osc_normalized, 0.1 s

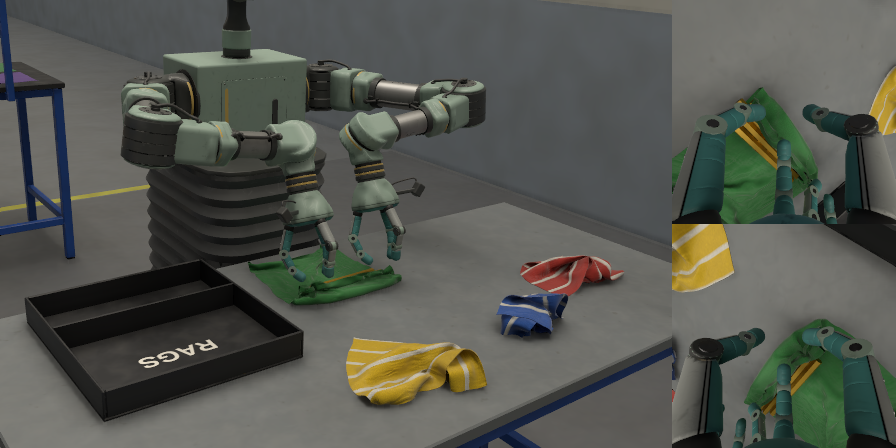R 480 -84 70, 38 0 -93, -93 -1 -38, 49, tips 0 -33 147, 28 16 146, -28 16 146. L 477 79 69, 37 0 -93, 93 0 37, 48, tips 0 32 146, 28 -16 147, -28 -16 147. Base. Camera 1580 -873 655, -75 56 -34, 59 81 4

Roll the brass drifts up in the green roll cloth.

[0.001, -0.003, -0.011, 0.007, 0.000, -0.007, 0.31, 0.000, 0.000, 0.000, 0.000, 0.000, 0.000, 0.000, 0.000, 0.000, -0.001, -0.009, -0.011, 0.000, 0.000, 0.000, 0.32, 0.000, 0.000, 0.000, 0.000, 0.000, 0.000, 0.000, 0.000, 0.000, 0.000, 0.000, 0.000]
